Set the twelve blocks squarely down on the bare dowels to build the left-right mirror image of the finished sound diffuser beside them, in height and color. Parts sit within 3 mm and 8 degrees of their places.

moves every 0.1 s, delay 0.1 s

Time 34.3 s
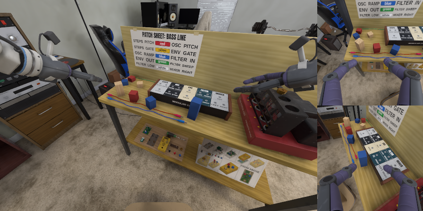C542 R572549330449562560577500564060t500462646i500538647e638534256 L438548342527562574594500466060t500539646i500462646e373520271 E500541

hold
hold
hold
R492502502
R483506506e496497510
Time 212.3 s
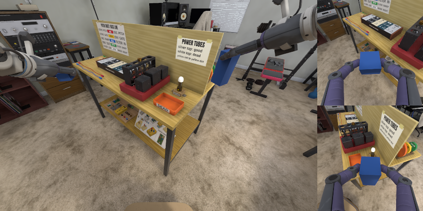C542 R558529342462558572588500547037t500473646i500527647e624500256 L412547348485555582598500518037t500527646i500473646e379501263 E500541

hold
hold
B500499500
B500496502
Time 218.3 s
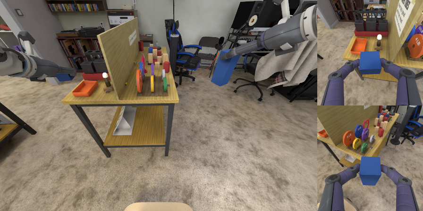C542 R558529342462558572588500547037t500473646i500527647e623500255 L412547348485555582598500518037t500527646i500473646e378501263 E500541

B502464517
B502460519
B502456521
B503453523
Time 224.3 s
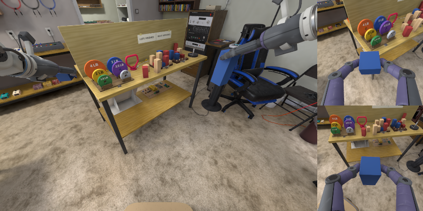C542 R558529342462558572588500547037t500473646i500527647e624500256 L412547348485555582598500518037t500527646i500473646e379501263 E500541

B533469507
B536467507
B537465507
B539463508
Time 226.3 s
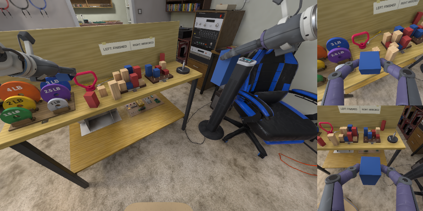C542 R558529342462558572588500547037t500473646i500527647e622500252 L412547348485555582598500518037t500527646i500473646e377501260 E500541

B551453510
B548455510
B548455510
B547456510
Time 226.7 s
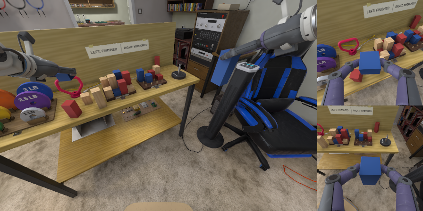C542 R558529342462558572588500547037t500473646i500527647e622500252 L412547348485555582598500518037t500527646i500473646e377501260 E500541

B546457510
B543459509
B541461509
B541463509
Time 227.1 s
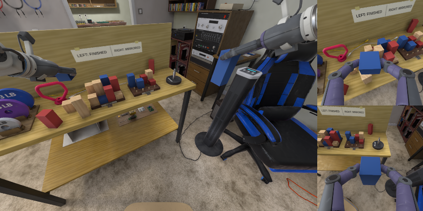C542 R558529342462559572588500547037t500473646i500527647e624500255 L412547348485555582598500518037t500527646i500473646e379501262 E500541

B538465508
B536466507
B533469507
B531471506
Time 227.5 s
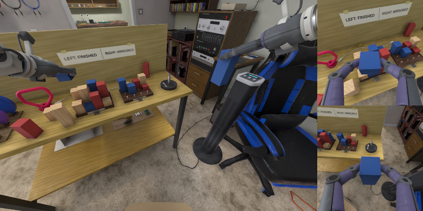C542 R558529342462558572588500547037t500473646i500527647e624500255 L412547348485555582598500518037t500527646i500473646e379501262 E500541

B528473506
B527475506
B523478505
B520480504
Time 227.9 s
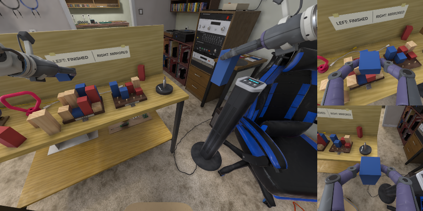C542 R558529342462558572588500547037t500473646i500527647e623500254 L412547348485555582598500518037t500527646i500473646e378501261 E500541

B518483504
B515486503
B513488502
B510491502
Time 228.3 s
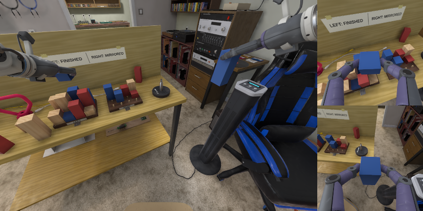C542 R558529342462558572588500547037t500473646i500527647e624500255 L412547348485555582598500518037t500527646i500473646e379501262 E500541

B506494502
B503496501
hold
hold
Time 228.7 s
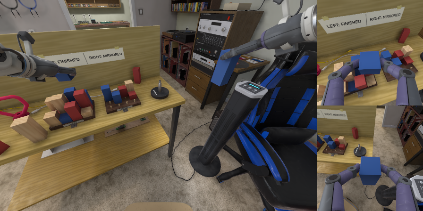C542 R558529342462558572588500547037t500473646i500527647e624500255 L412547348485555582598500518037t500527646i500473646e379501262 E500541

hold
hold
hold
hold
L507503502500499500500
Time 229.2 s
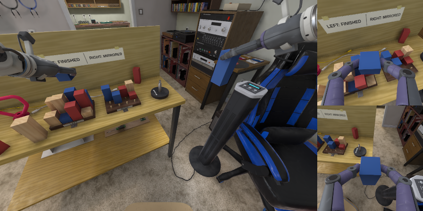C542 R558529342462558572588500547037t500473646i500527647e624500256 L412547348485555582598500518037t500527646i500473646e379501262 E500541

L515509506500498500500
L524514510500496500500e534485524
L531519513500495500500e546484530
L536522515501494500500e553492536
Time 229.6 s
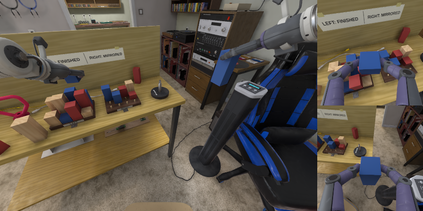C542 R558529342462558572588499547037t500473646i500527647e624500256 L416551350483555582598500521037t500527646i500473646e387498269 E500541

L539524517501494500500e560497536
L540525518500494500500e565501532
L539524517500494500500e561510528
L539525516500494500500e557520525
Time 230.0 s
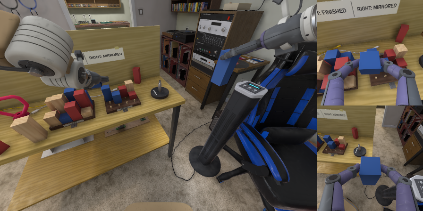C542 R558529342462558572588500547037t500473646i500527647e624500255 L434563359474555580595500531037t500527646i500473646e413495283 E500541

L538526516501494500500e554526522
L533524515501495500500e547528517
L528522512500496500500e540527512
L519519508500497499500
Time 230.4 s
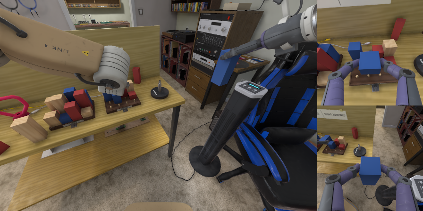C542 R558529342462558572588500547037t500473646i500527647e624500255 L451574367466554577592500540037t500527646i500473646e436505292 E500541

L511514504
L505507501501500500500
hold
hold
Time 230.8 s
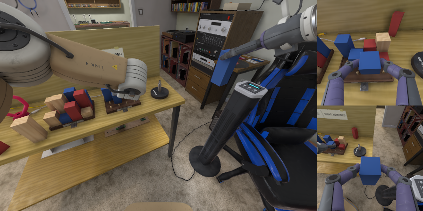C542 R558529342462558572588500547037t500473646i500527647e624500255 L457581369464555576590500543037t500527646i500473646e445512294 E500541

hold
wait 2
L497499499
hold
hold
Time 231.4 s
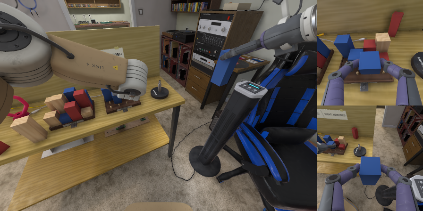C542 R558529342462558572588500547037t500473646i500527647e624500255 L457581369464554576591500542037t500527646i500473646e445512294 E500541

L499498499
hold
L499499499t500489497i500517495
L498504499t500480493i500529489
L498510500t500473489i500538483
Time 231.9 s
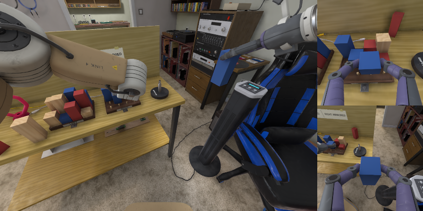C542 R558529342462558572588500547037t500473646i500527647e624500255 L456581370464554576591500542037t500527646i500473646e444512294 E500541

L499515500
L500519499
L500521499t500475490
L499521499
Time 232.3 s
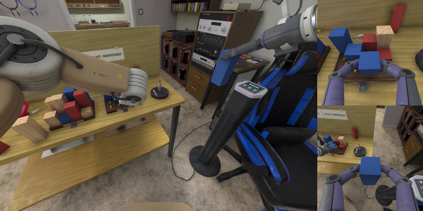C542 R558529342462558572588500547037t500473646i500527647e624500255 L456589370464554576591500542035t500526645i500474646e445517296 E500541

L498516499
L499512499
L499509499
L499508498i500537484
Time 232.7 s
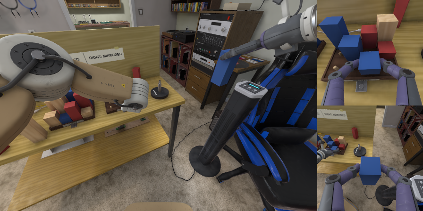C542 R558529342462558572588500547037t500473646i500527647e624500255 L456596370464554576591500542036t500526645i500474646e447522297 E500541

L499507498499500499500
hold
hold
L499503498498500500500t500487496i500520494
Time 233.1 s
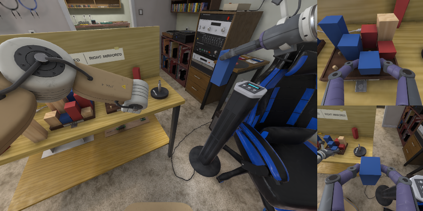C541 R558529342462558572588500547037t500473646i500527647e624500256 L456596371464554576590499543035t500525645i500473646e446523298 E500541

L499500498t500501500i500501500
L499499499t500502500i500498500
L499497499t500504500i500496500
L500491498
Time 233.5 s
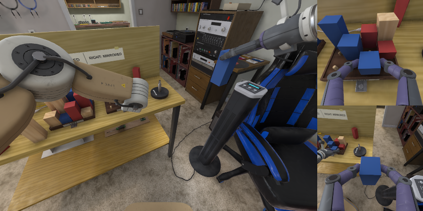C542 R558529342462558572588500547037t500473646i500527647e624500256 L456596370464555576590500543040t500528645i500471646e447523298 E500541

L500484498
L500483497
L499484498t500501500
L499490499
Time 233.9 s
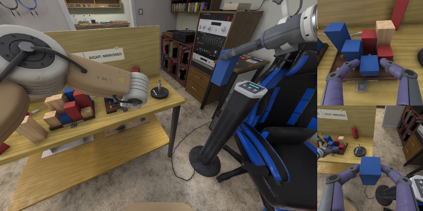C542 R558529342462558572588500547037t500473646i500527647e624500255 L457591370464555576591500542045t500530645i500469646e446519297 E500541

Lt500501501
Lt500501501
hold
Lt500495500i500504500
hold
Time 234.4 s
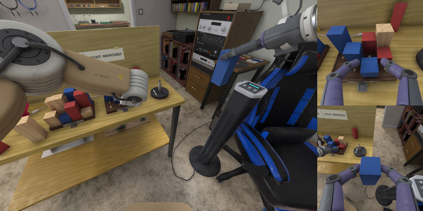C542 R558529342462558572588500547037t500473646i500527647e624500255 L457589370464555575590500543046t500532646i500469646e446518296 E500541

Lt500495500i500504500
Lt500495500i500504500
Lt500495500i500504500
Lt500495500i500504500
